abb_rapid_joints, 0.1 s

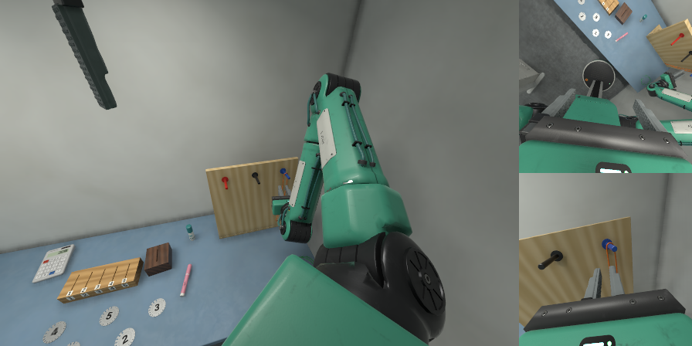R joints -52 128 -17 140 -5 -110 -15, 388 -555 1191, 68 -72 -10, -73 -69 0, 16. L joints 151 10 -95 88 -30 98 -100, 343 -60 1617, 0 0 -100, 0 -100 0, 110. Torso joints 849. Camera 110 -71 1657, 52 -63 -58, -77 -64 0
T_ROB_R: MoveAbsJ [-52.0,128.2,-17.4,139.9,-4.9,-110.2,-15.4], vmax, fine, tool0;
T_ROB_R: g_MoveTo 15.7;
T_ROB_L: MoveAbsJ [151.0,9.9,-94.9,87.7,-30.1,98.2,-100.3], vmax, fine, tool0;
T_ROB_L: g_MoveTo 110.0;
Set_torso [849.1];

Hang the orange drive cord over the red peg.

T_ROB_R: MoveAbsJ [-50.8,126.8,-17.9,138.8,-6.7,-109.4,-17.5], vmax, fine, tool0;
T_ROB_L: MoveAbsJ [151.0,9.9,-94.8,87.4,-30.0,98.5,-100.4], vmax, fine, tool0;
Set_torso [847.5];
